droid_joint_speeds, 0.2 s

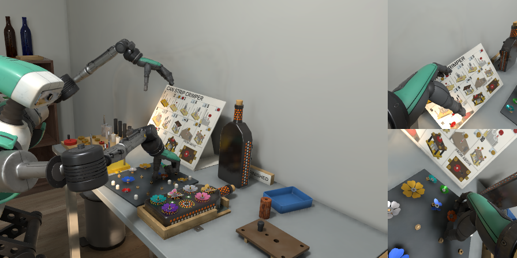R joints 128 40 -102 102 79 -55 39, 623 -51 14, 0 0 -100, 87 49 0, 22, tips 17 21 106, 17 73 108, 7 44 74, -10 40 66, -21 39 60. L joints 140 55 -80 80 91 -75 35, 666 265 296, 20 -31 -93, -98 -4 -19, 96, tips 15 12 123, 21 -106 124, 4 -106 125, -13 -107 122, -28 -104 102. Torso joints 77. Base. Camera 354 -1146 555, 31 90 -30, 95 -31 4

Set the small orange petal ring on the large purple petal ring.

[0.00, 0.00, 0.00, 0.00, 0.00, 0.00, 0.00, 0.84, 0.000, 0.018, 0.000, 0.000, -0.024, 0.003, 0.000, 0.000, 0.000, 0.000, 0.000, 0.000, 0.000, 0.000, 0.000, 0.00, 0.00, 0.00, 0.00, 0.00, 0.00, 0.00, 0.00, 0.000, 0.000, 0.000, 0.000, 0.000, 0.000, 0.000, 0.000, 0.000, 0.000, 0.000, 0.000, 0.000, 0.000, 0.000, 0.000, 0.000, 0.000, 0.00]
